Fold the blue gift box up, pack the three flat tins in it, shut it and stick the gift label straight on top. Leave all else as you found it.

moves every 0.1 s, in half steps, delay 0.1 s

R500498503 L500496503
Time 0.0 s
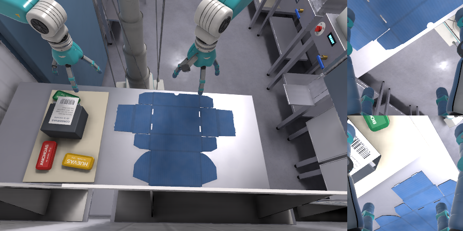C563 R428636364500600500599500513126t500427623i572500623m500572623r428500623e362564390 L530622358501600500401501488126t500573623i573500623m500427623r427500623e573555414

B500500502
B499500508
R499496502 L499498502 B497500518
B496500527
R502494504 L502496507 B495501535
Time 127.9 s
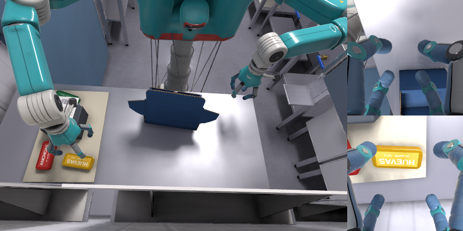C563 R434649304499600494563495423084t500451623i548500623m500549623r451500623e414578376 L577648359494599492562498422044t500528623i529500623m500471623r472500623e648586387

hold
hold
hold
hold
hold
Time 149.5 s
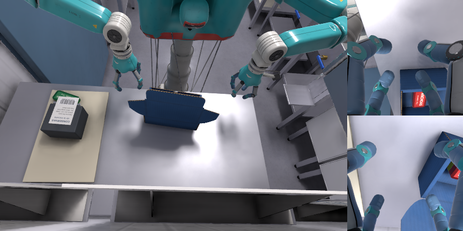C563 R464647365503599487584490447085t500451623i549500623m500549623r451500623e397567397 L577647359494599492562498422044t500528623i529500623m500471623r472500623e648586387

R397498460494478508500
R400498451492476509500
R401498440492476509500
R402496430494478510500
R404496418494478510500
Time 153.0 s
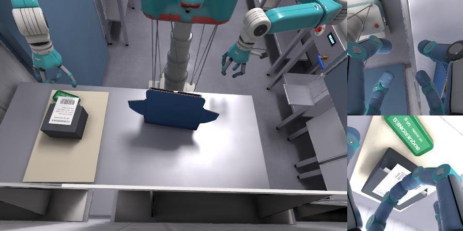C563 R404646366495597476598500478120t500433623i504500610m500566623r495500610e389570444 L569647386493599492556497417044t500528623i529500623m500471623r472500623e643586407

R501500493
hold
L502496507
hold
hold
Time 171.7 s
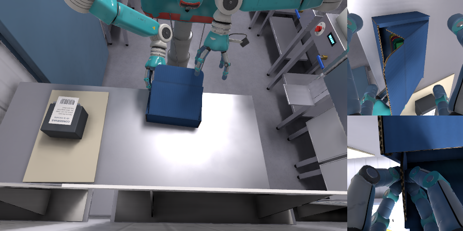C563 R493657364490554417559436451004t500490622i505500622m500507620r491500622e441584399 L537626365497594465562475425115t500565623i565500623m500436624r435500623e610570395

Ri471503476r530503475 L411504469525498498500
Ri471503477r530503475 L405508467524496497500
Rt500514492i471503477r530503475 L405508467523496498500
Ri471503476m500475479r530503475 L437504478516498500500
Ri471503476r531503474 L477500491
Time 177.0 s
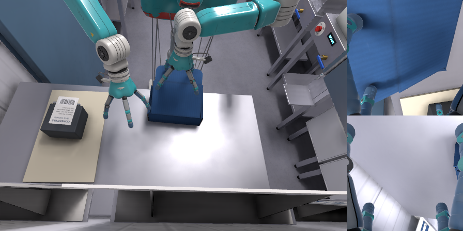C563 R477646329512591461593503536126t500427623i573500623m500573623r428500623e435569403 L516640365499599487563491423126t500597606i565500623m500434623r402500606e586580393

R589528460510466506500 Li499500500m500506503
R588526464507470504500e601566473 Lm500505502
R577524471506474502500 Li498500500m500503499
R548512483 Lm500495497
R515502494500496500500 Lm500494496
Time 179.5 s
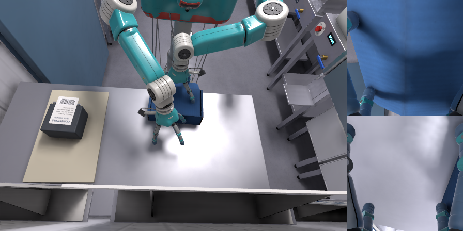C563 R511669325519595474577502563126t500427623i572500623m500573623r428500623e465595397 L517666370499599486566489426126t500597606i567500621m500431622r401500606e586594393

L503506515487500502500i487500504m500513503e504492498
L503500531t500502499i490500504m500514503r504500503
L505498538i494500504
L504498535500500500500t500499500i499500502m500504500r501500500
Ri502500499 L503494524504500498500
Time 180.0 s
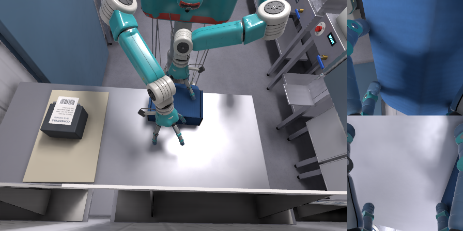C563 R511669324519595474577502564126t500427623i572500624m500573623r428500623e465595397 L518667377498598479566485427126t500599605i557500626m500445625r404500608e587592392

L501488511513500498500i508500497m500489498r496500497
L500488497514500499500i507500497m500490498
L499492489510500501500t500501499
L497494485r499500499
Ri499500500 L499496483500500500500t500502499m500499500r501500501
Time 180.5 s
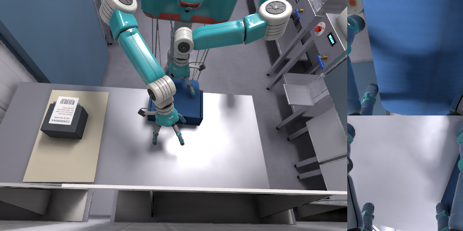C563 R511669324519595474577502563126t500427623i573500623m500573623r428500623e465595397 L518666376499599487566491426126t500597606i564500624m500436623r400500605e587593392

L499494486494500500500
L499492489489500501500r501500501
Ri501500500 L500490487487500500500m500504501
Ri502500500 L500488484490500499500m500506502
Ri503500499 L500488482t500499500i498500500m500508502
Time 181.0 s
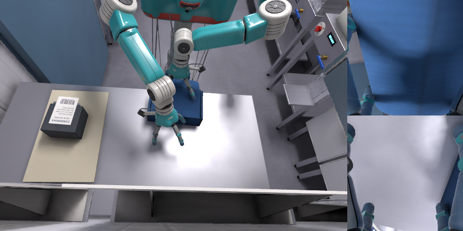C563 R510669324519595474577502563126t500427623i571500624m500572624r428500623e465595397 L517665373499598480566486426126t500599605i566500623m500433623r401500606e587591392

L500488479i497500500m500510502
R503498505500498500500m500502499 L499486473504498501500i495500500m500512502
Ri503500499 L499484470510498501500
Ri504500498m500503498 L500486466514498499500i499500501m500501501r502500501
Rm500504498 L499490465520498498500m500501501
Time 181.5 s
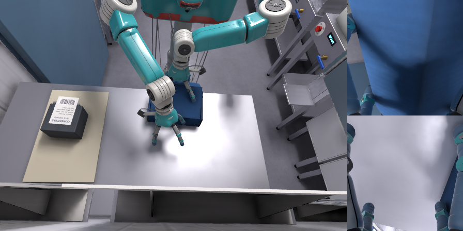C563 R510668324519595474577502564126t500427623i572500624m500570624r428500623e465595397 L517662368499599484566489425126t500598605i564500622m500435623r401500605e585591393

Rm500505498 L499488467i499500502r503500502
Ri504500498m500506498 L501484474499498502500i498500502m500505501r505500503
Rm500506498 L501480483485500503500i496500502m500508502r503500502
Ri504500498m500505498 L501478490477500502500i495500502m500510502r499500499
Rm500505498 L501480496475498502500
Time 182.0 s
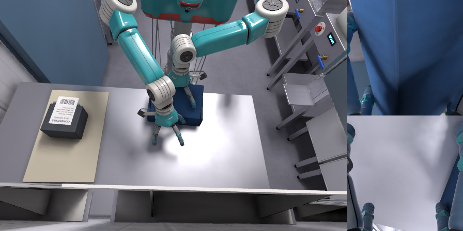C563 R511669324519595474577502564126t500427623i573500623m500572624r428500623e465595397 L517658361499599484565489425126t500597606i565500624m500435623r407500610e584589393

L503482500472498502500
Rm500504498 L502484501469498503500
Rm500503498 L502486501466498503500i504500497m500495499r496500497
Ri502500499 L500490503472500502500i506500496m500492498
Li506500496m500489497
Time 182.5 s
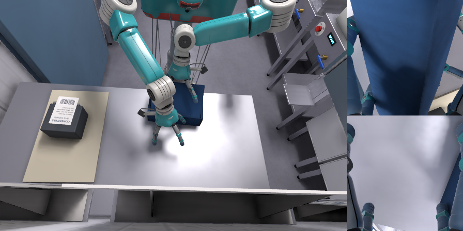C563 R511669324519595474577502564126t500427623i574500623m500573623r428500623e465595397 L517655361497591458567470431126t500597606i563500624m500436623r403500608e587584393

Li506500495
Ri501500500 Li503500497m500499499
Rm500502499 Li499500500m500507502
Li494500504m500511503
hold
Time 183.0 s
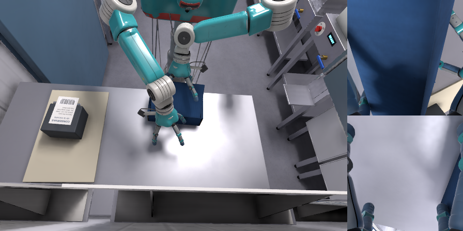C563 R511669324519595474577502564126t500427623i574500623m500574623r428500623e465595397 L517654361497589455566468432126t500597606i569500620m500429621r401500606e587584393

Lt500494506i494500504r507500506
Ri499500500 Lt500482514i493500504r516500512
Rm500501499 Lt500481514i493500504r516500512
Lt500479513i493500503m500504501r517500510
Lt500480510m500505501r517500509
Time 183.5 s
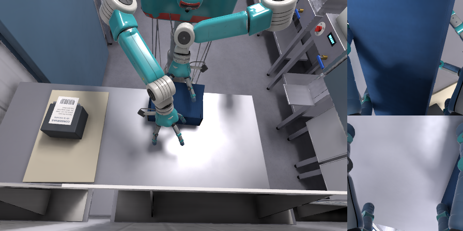C563 R511669324519595474577502564126t500427623i573500623m500572623r428500623e465595397 L517654361497589455567468432126t500578620i563500625m500437623r417500618e587584393

Rm500502499 Li496500500r518500508
Lt500490503i503500497r518500506
Rm500503500 Li506500496r518500505
Lt500496500i506500495r515500503
Lt500494501i507500496r519500503
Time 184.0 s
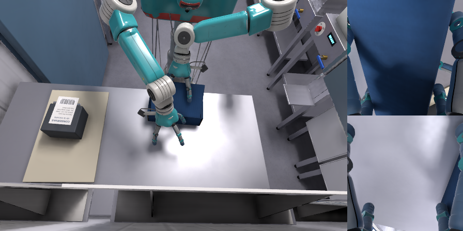C563 R511669324519595474577502564126t500427623i573500623m500574623r428500623e465595397 L517654360497589455566468432114t500565626i566500622m500438623r437500626e586584393

Lt500491501i501500500r519500503
Rm500499500
Rm500498500
L503504500513498498500t500486501i497500502r513500501
Rm500499500 L502512494534498497500t500482501i495500503r515500501
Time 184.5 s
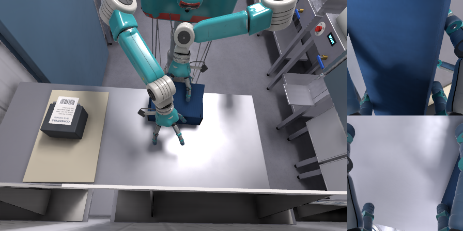C563 R511669324519595474577502564126t500427623i573500623m500573623r428500623e465595397 L516654360497589455566468432111t500561626i568500622m500437623r439500627e586584393

L501518496544498498500i492500503
Ri501500500 L500520497540498500500t500485501i489500504m500507501r513500502
L500518500530500499500t500489501i489500503m499508502r509499502
L499508502518500500500t501498500m499507501r500497500
L499508504514500499500i502500498
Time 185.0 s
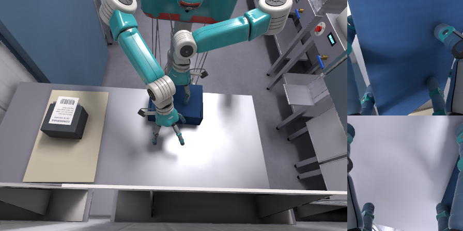C563 R511669325519595474577502564126t500427623i573500623m500572623r428500623e465595397 L517656359499598481566487426098t500550627i562500625m500439624r448500628e584588393

L500510506513500500500i505500496m500504500r501500500
L500510506511500499500i506500495r504500500
L501508508511500499500t500497500i507500495r507500500
L501508508i505500497m500506501r509501500
Li501500501r511501501
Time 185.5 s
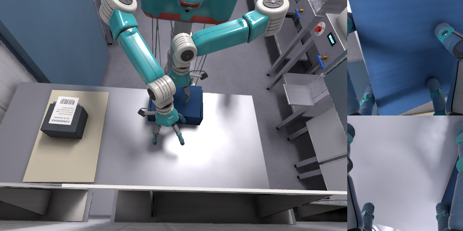C563 R511669325519595474577502564126t500427623i573500623m500572623r428500623e465595397 L517657360499599487566491425102t500552627i568500620m500437623r446500627e583590393

hold
L500504506
hold
L501504511
L501504517
L502504525t500496500i496500502
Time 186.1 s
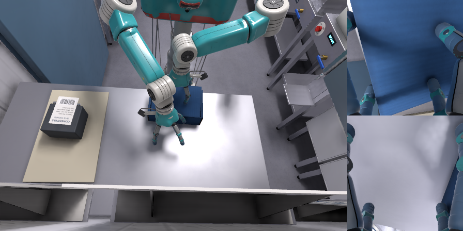C563 R511669324519595474577502564126t500427623i573500623m500573623r428500623e465595397 L517658361499599488566491425098t500550627i568500621m500439623r448500627e584590393

L504502529t500494500m500501500
L504504532507500498500t500493500m500502500r510500500
L503508534510500498500m500501500r510500500
R500492497 L501512533510500498500t500495499r510500499
R501482490 L501514533508500499500t500497500r509500499
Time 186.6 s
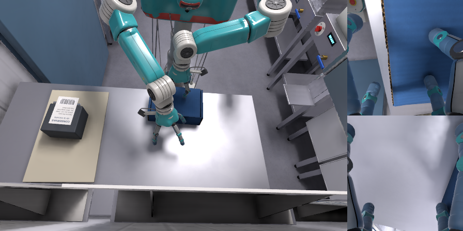C563 R511669324519595474577502564126t500427623i573500623m500573623r428500623e465595397 L517659368499600492566494425086t500543627i564500623m500443624r456500628e585590393

R498464487 L501514527r509500499
R492444491 L501512517r508500499
R479424498e474444496 Le497508500
R463408503e454424498 L502510510r508500499
R451408505 L504496511501500498500e500488500
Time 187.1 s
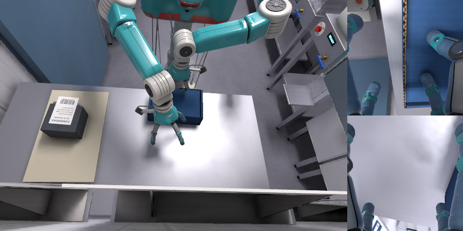C563 R506652322519595474577502564126t500427623i573500623m500573623r428500623e461584397 L517661372499600493566496425085t500541627i564500623m500443624r462500626e586591393

R443430512 L504472511496500499500t500498500e501474498
R437452522503500503500 L503452505494500500500t500499500r507500499
R428468536505500504500 L509450502496500502500
R418476551508500506500 L530456499497500503500
R405482566511498509500 L553460493
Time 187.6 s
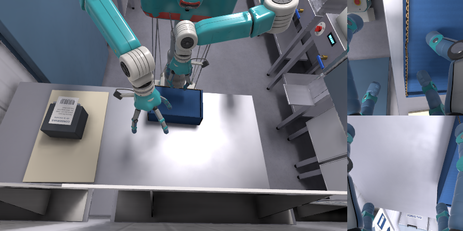C563 R487640329516596477577503564126t500427623i573500623m500573623r428500623e440571401 L520651373498599490566493425084t500540627i564500623m500443624r471500625e591583392

R397484578511498512500e411456543 L580464489499500504500
R387488590514498514500e411454553 L604466486500500506500
R407492581514498512500 L622470483500500506500
R443494551508498506500 L633472479500500506500
R471498525505498504500 L643480477502500504500
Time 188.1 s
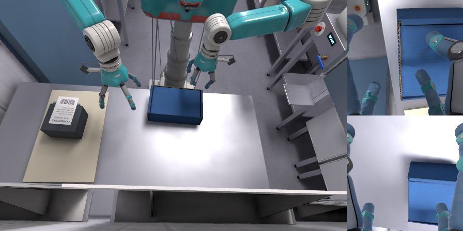C563 R464638348507599486576504565126t500427623i573500623m500573623r428500623e420562412 L545644369494599489566496425084t500540627i564500623m500443624r472500625e620579396

L650482475500502506500
L615486482500502506500
L555492494
hold
hold
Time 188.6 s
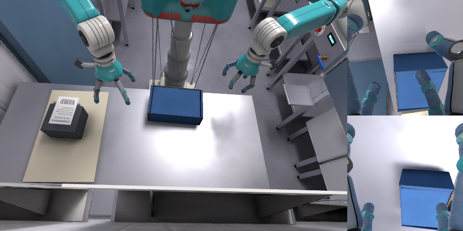C563 R462638349506599487575504566126t500427623i573500623m500573623r428500623e419561413 L572641364490599490566499425084t500540627i564500623m500443624r472500625e640578406

hold
Rt500487493m500495501
Rt500476484m500481505
Rt500477483
Rm500481504
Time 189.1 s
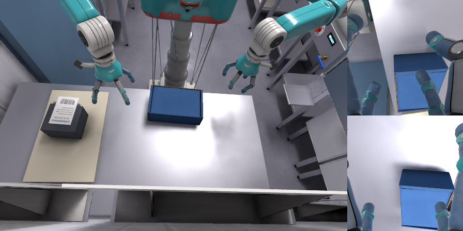C563 R461638349506599487575504566126t500411614i573500623m500563626r428500623e419561413 L572641364490599490566499425084t500540627i564500623m500443624r472500625e639578405

Rm500481502
Rm500481501
Rm500482500
Rm500484499
Rm500485499
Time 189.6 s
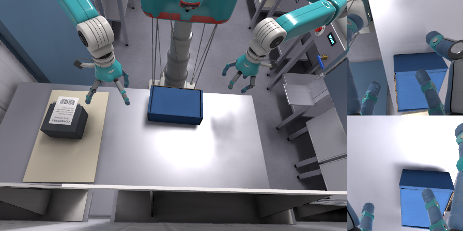C563 R461638349506599487575504566121t500403606i573500623m500537629r428500623e419561413 L572641364490599490566499425084t500540627i564500623m500443624r472500625e639578405

Rm500486498
Rm500487498
Rm500487497
Rm500498497
Rm500488497
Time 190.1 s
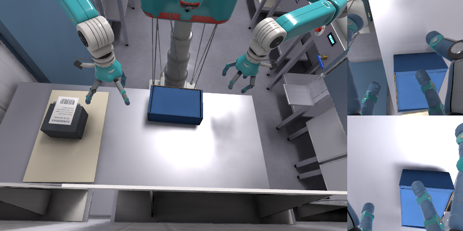C563 R461638349506599487575504566101t500403606i573500623m500517626r428500623e419561413 L572641364490599490566499425084t500540627i564500623m500443624r472500625e639578405

Rm500490498
Rm500491499
Rm500495499
hold
hold
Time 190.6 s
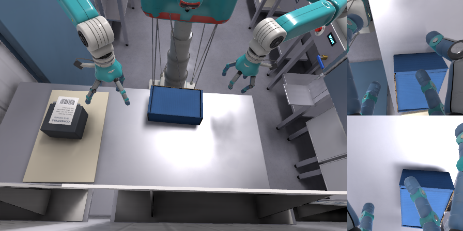C563 R461638349506599487575504566091t500403606i573500623m500507623r428500623e419561413 L572641364490599490566499425084t500540627i564500623m500443624r472500625e639578405

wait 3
B503500505
B511500519
B519501536
R504500495 L505500497 B523501544
B521502538
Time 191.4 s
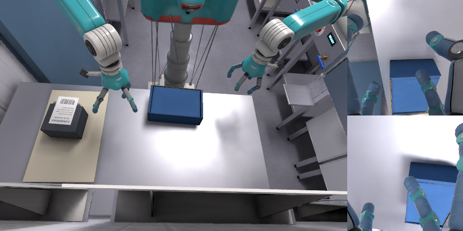C563 R473638337507599488569504573091t500403606i573500623m500507623r428500623e425561396 L582641361491599489572499431084t500540627i564500623m500443624r472500625e645578409

B512503518
R495494509 L494494508
hold
hold
L503500497
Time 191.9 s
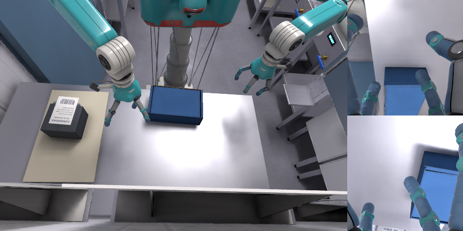C563 R477638332508599488566504575091t500403606i573500623m500507623r428500623e427561390 L585641360491599489575499433084t500540627i564500623m500443624r472500625e647578410

hold
hold
hold
hold
hold
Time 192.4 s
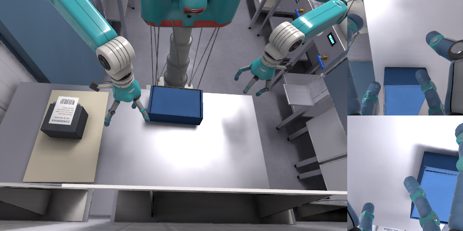C563 R477638332508599488567504575091t500403606i573500623m500507623r428500623e427561390 L585641360491599489574499433084t500540627i564500623m500443624r472500625e647578409

R450504515500486503500 Lt500493499i499500500r507500498 B500500500
R402508535500470506500 Lt500477497i490500500m500509500r510500498
R382510544501464508500e422504549 Lt500476497i489500500m500511500
R383512539501464508500e430502551 Lt500486497i489500499m500510499r507500499
R388512536504464508500e436504553 Lt500493499i489500500m500511500r506500500
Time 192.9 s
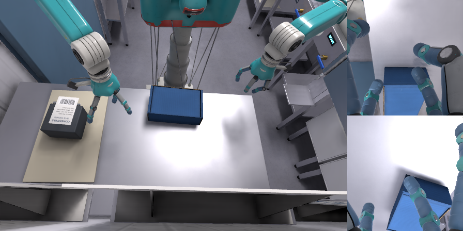C563 R454641340505599490547507588091t500403606i573500623m500507623r428500623e411562400 L585641360491599489574499433052t500518624i554500623m500452623r481500623e647578409

R384512538504464508500 Lt500497499i488500500m500512500
R384512541502464507500 Li487500500m500512500r503500500
R384512541502464507500 Li488500500m500512500
R385510539504464508500 Li488500500m500513500
R395508534505468507500e467506548 Li488500500m500512500
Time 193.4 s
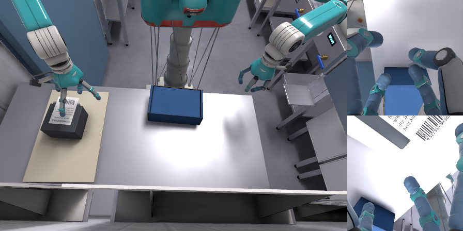C563 R420645351500600494511506599091t500403606i573500623m500507623r428500623e396566416 L585641360491599489574499433031t500515623i536500623m500470624r485500623e647578409

R434506522502480504500e483500530 Li488500500m500513500
R477500509 Li488500500m500513500
Li488500500m500506500
Li488500500m500507499
Lt500496498i496500498m500506497r506500497
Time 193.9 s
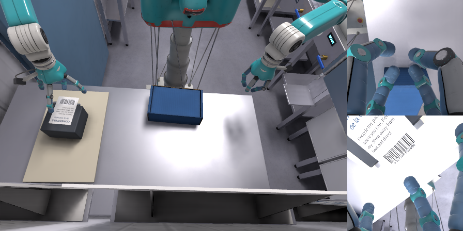C563 R414646352500600495505505600091t500403606i573500623m500507623r428500623e394566420 L585641360491599489574499433018t500515623i519500623m500483623r485500623e647578409

Lt500490495i489500494m500515492r515500492
L500496503t500499500i498500499m500502499r501500499
L499496504t500497499i490500497m500507497r506500497
Lt500498499i492500498m500505498r504500498
L500498503t500492496i486500494m500512494r511500494
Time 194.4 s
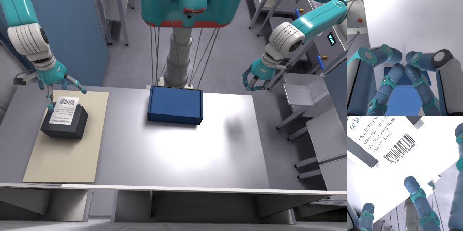C563 R414646352500600495505505600091t500403606i573500623m500507623r428500623e394566420 L585641360491599489574499433003t500509620i509500619m500492619r493500619e647578409

Lt500505503i504500504m500494504r492500504
Lr492500504
R499512507
R497538516
R497554519 Lt500501500
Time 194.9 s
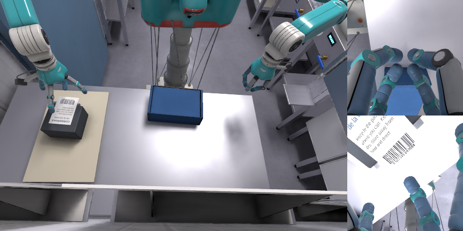C563 R414651354500600495505505600091t500403606i573500623m500507623r428500623e393567420 L585641361491599489574499433014t500514624i514500623m500486623r486500623e647578409

R498558514 Li501500500
R500546503
R499528492500498500500
R500510484
R498500477500500500500
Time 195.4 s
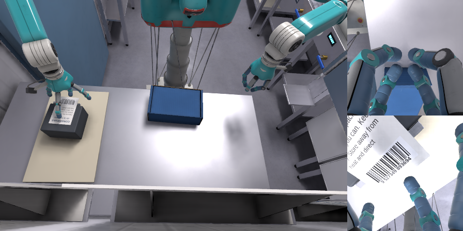C563 R414660353500600495504505600091t500403606i573500623m500507623r428500623e394571416 L585641360491599489574499433015t500514623i515500623m500486623r486500623e647578409

R500488479
R499472486503500500500
R499462492506500500500
R501464490
R500470484503500500500e512490486
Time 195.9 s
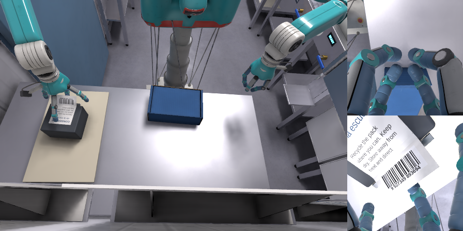C563 R414653348500600498505502600091t500403606i573500623m500507623r428500623e396570414 L585641361491599489574499433015t500514623i515500623m500486623r486500623e647578409

R500476479506500500500
R497484482
R499492492
hold
R500496503
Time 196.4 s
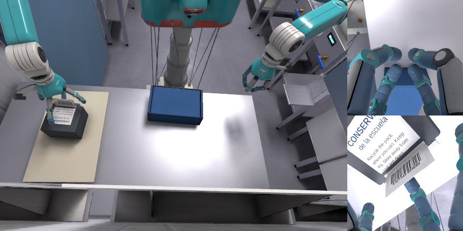C563 R413651345500600500505500600091t500403606i573500623m500507623r428500623e399569410 L585641360491599489574499433015t500514623i515500623m500486623r486500623e647578409

hold
Rt500506506
Rt500518514
Rt500520514
Rt500524513
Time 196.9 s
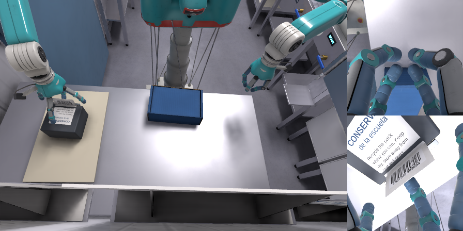C563 R413651345500600500505500600074t500420619i573500623m500507623r428500623e399569411 L585641361491599489574499433015t500514623i515500623m500486623r486500623e647578409

Rt500528511
Rt500530508
Rt500533504
Rt500533500
Rt500531496
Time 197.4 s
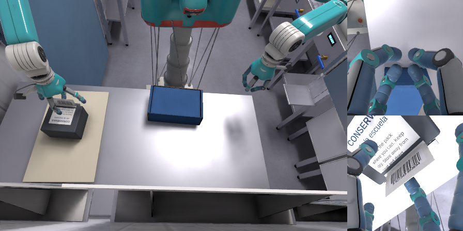C563 R413651345500600500505500600027t500467628i573500623m500507623r428500623e399569411 L585641360491599489574499433015t500514623i515500623m500486623r486500623e647578409

Rt500527495
Rt500524493
Rt500521493
hold
hold
